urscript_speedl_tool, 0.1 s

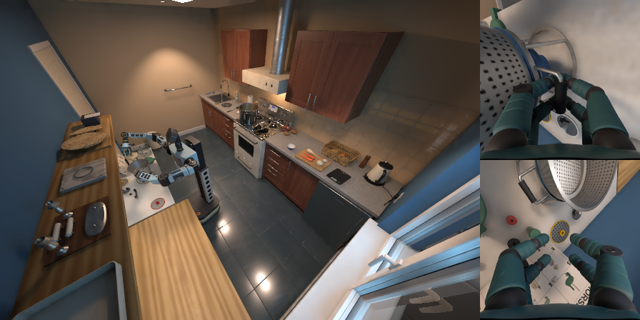R -1262 1082 1324, 6 80 -60, 6 -60 -80, 29, tips 19 -23 130, 19 22 130, -19 22 130, -19 -22 130. L -1032 1237 1114, -34 80 50, 45 60 -66, 0, tips 19 5 130, 19 -5 130, -19 -4 130, -19 6 130. Base. Camera 1330, 0 66 75, 100 0 0

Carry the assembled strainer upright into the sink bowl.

speedl(in_tool([0.000, 0.000, 0.000, 0.00, 0.00, 0.00]), a=5) # right
rq_move(209) # right
set_thumb([0.000, -0.009, 0.007]) # right
set_index([0.000, 0.012, 0.005]) # right
set_middle([0.000, 0.013, 0.005]) # right
set_ring([0.000, -0.013, 0.005]) # right
speedl(in_tool([0.002, 0.011, -0.009, 0.00, 0.00, 0.00]), a=5) # left
rq_move(255) # left
set_thumb([0.000, 0.000, 0.000]) # left
set_index([0.000, 0.000, 0.000]) # left
set_middle([0.000, 0.000, 0.000]) # left
set_ring([0.000, 0.000, 0.000]) # left
set_base([0.000, 0.000, 0.00])
